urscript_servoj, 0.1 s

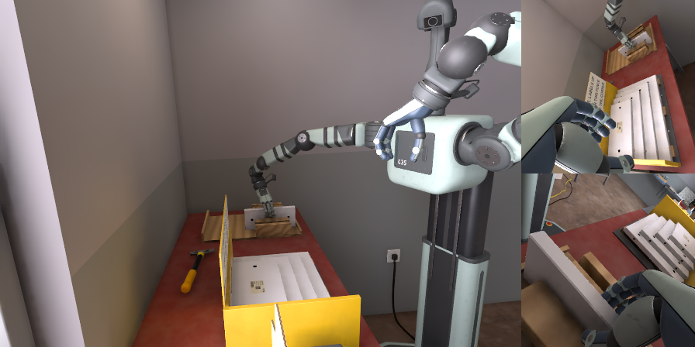R joints 89 54 23 37 23 -79 -147, 394 -543 83, -20 -7 -98, 16 98 -11, 40, tips 13 13 104, 18 66 105, 4 66 105, -11 66 102. L joints 159 55 51 105 58 -51 -94, 419 225 460, 1 2 -100, -35 94 2, 36, tips 12 -15 104, 18 -64 105, 3 -64 105, -10 -64 102. Torso joints 825. Base. Camera 914 690 576, -35 -91 -22, -93 37 -4
servoj([1.5616, 0.9425, 0.3931, 0.6491, 0.4000, -1.3845, -2.5616]) # right
rq_move(129) # right
set_thumb([0.013, 0.013, 0.104]) # right
set_index([0.018, 0.066, 0.105]) # right
set_middle([0.004, 0.066, 0.105]) # right
set_ring([-0.011, 0.066, 0.102]) # right
servoj([2.7683, 0.9657, 0.8907, 1.8316, 1.0110, -0.8838, -1.6433]) # left
rq_move(141) # left
set_thumb([0.012, -0.015, 0.104]) # left
set_index([0.018, -0.064, 0.105]) # left
set_middle([0.003, -0.064, 0.105]) # left
set_ring([-0.010, -0.064, 0.102]) # left
set_torso([0.825])
set_base([0.000, 0.000, 0.0000])

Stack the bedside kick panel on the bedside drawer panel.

rq_move(154) # right
set_thumb([0.013, 0.018, 0.104]) # right
set_index([0.018, 0.061, 0.105]) # right
set_middle([0.004, 0.061, 0.105]) # right
set_ring([-0.011, 0.061, 0.102]) # right
rq_move(142) # left
set_middle([0.004, -0.064, 0.105]) # left
set_base([0.000, 0.000, -0.0003])
